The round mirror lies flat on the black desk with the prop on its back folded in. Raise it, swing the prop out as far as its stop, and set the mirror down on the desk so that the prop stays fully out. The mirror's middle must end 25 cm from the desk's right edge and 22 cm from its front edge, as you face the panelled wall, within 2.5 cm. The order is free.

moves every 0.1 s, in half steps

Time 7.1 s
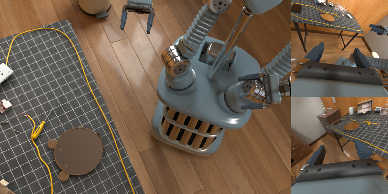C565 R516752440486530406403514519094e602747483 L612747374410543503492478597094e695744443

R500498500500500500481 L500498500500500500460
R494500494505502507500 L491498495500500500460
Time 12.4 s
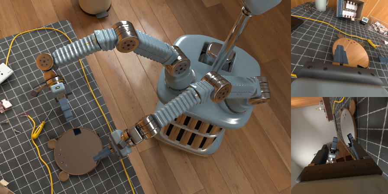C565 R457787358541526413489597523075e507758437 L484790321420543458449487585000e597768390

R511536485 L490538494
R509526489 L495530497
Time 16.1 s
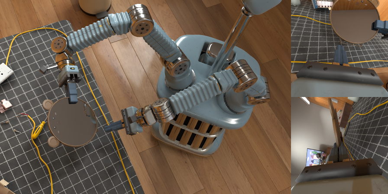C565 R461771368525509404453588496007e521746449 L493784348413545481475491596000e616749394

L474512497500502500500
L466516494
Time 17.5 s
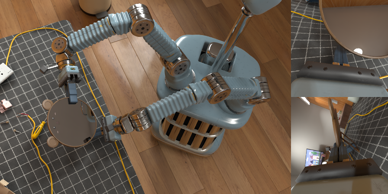C565 R461771368524509403452588496007e521746449 L474798345413546482475491597000e597769390

hold
L516488505
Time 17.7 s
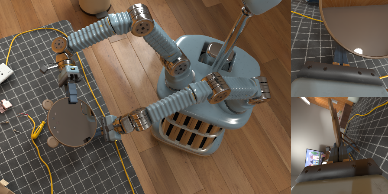C565 R461771368524509403452588496007e521746449 L473798345413546482475491597000e597769390

R502492504 L534480508
R493492517499500502500 L562462513
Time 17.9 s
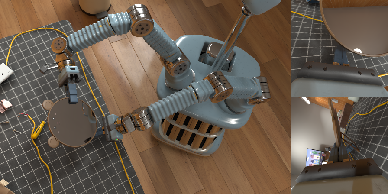C565 R461770368526508404453588495007e521746449 L476796345413546482475491597000e600765390

R480490535499504506500 L582454518500500500526
R459488562498508515500 L594450522
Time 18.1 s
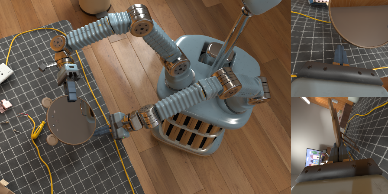C565 R460770371525509403451587496007e521746449 L483792347413545482475491597002e607757391

R444486583497512521500 L596454526500500500540
R437488593498516524500 L594458529501500498535
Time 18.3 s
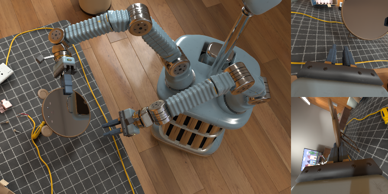C565 R454769379520510403445584497007e520747450 L493788349413545482475491597031e617749392

R439490592497518526500 L594458534501500498540
R444492588497518526500 L591464534499500497528
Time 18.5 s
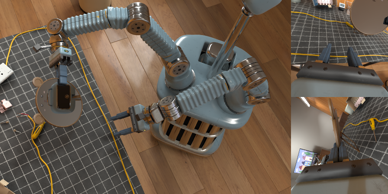C565 R450769386516511402440580499007e519748452 L499785351413545482475491596052e626743394

R446496584496516528500 L588470535498500499528
R449500579497518529500 L578476534
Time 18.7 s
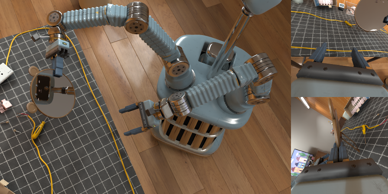C565 R444768394509511401433574503007e518749453 L508782355413545482475491597080e634739397

R452504574497518529500 L565480531500500500507
R457508570497518529500 L550484525
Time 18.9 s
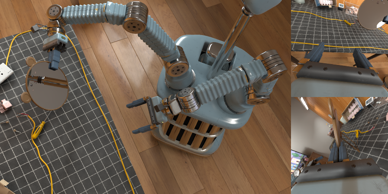C565 R438769404500511401425566508007e517749455 L517780358413545482475492597094e641737399

R460512565496518528500 L537488517
R463516559497518529500 L520494509
